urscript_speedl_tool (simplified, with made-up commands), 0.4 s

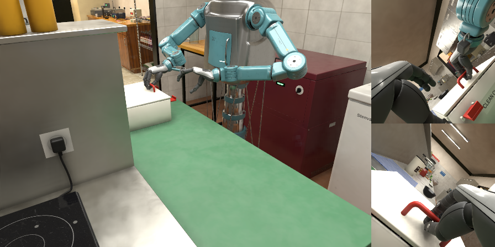R -203 461 1392, -43 86 -27, -74 -50 -45, 0, tips 15 44 122, 21 51 125, 4 47 124. L -13 429 1314, -75 67 -1, 67 75 1, 72, tips 15 -3 124, 21 -90 126, 4 -90 126. Base. Camera 601, -1 44 90, 100 3 0

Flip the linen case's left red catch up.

right: speedl(in_tool([-0.002, -0.005, 0.010, 0.00, 0.00, 0.00]), a=5)
right: rq_move(255)
right: set_thumb([0.000, 0.000, 0.000])
right: set_index([0.000, 0.000, 0.000])
right: set_middle([-0.001, 0.002, 0.000])
left: speedl(in_tool([0.000, 0.000, 0.000, 0.00, 0.00, 0.00]), a=5)
left: rq_move(64)
left: set_thumb([0.000, 0.000, 0.000])
left: set_index([0.000, 0.000, 0.000])
left: set_middle([0.000, 0.000, 0.000])
set_base([0.000, 0.000, 0.000])
